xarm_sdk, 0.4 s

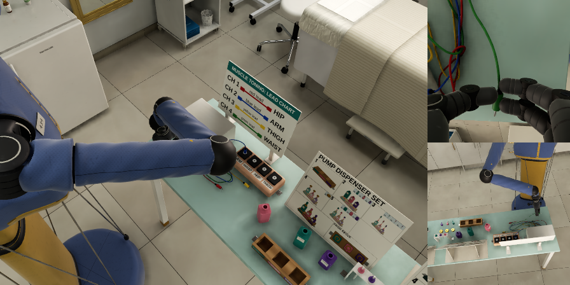R 576 141 881, 16 20 -97, -98 -10 -18, 1, tips 0 -13 159, 15 10 160, -15 12 161. Base. Camera 344 -920 2337, 24 55 -80, 92 -39 0
arm.set_servo_cartesian([575.8, 141.1, 880.7, -169.3, 10.1, -82.3])
arm.set_gripper_position(5)
arm.move_thumb(0.0, -12.7, 158.8)
arm.move_index(15.2, 9.6, 160.1)
arm.move_middle(-15.2, 11.7, 160.6)
base.move(0.0, 0.0, 0.0)

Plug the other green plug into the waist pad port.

arm.set_servo_cartesian([617.2, 113.5, 899.7, -171.0, 22.4, -109.1])
arm.set_gripper_position(0)
arm.move_thumb(0.0, 5.1, 146.8)
arm.move_index(15.2, -4.3, 151.9)
arm.move_middle(-15.2, -4.8, 151.5)
